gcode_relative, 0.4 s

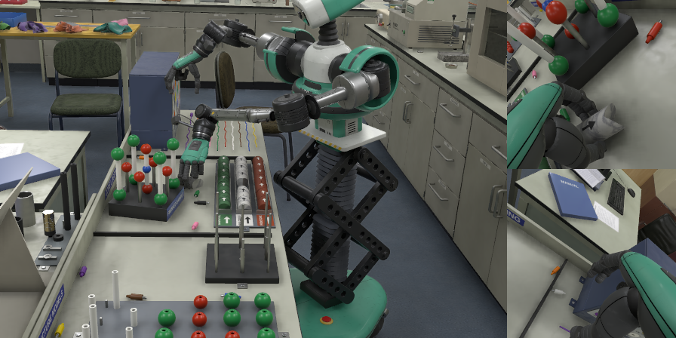R 419 -303 1043, 0 0 -100, 86 -51 0, 71, tips 15 4 124, 24 89 125, 6 90 125, -10 40 66, -21 39 60. L 528 -50 814, 0 0 -100, -78 -62 0, 30, tips 15 -25 124, 24 -69 125, 6 -70 124, -9 -40 62, -21 -39 56. Base. Camera 1365 1590 1562, -51 -78 -36, -84 54 3

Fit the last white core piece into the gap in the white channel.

T2 G91 G1 X0.3 Y-0.1 Z4.0 A0.0 B0.0 C0.0 S15.5
T2 M100 (thumb) -1.5 12.7 5.4
T2 M100 (index) 0.8 -5.7 2.7
T2 M100 (middle) 0.3 -6.3 2.5
T2 M100 (ring) -0.9 0.2 -3.6
T2 M100 (little) -0.8 -1.1 -3.5
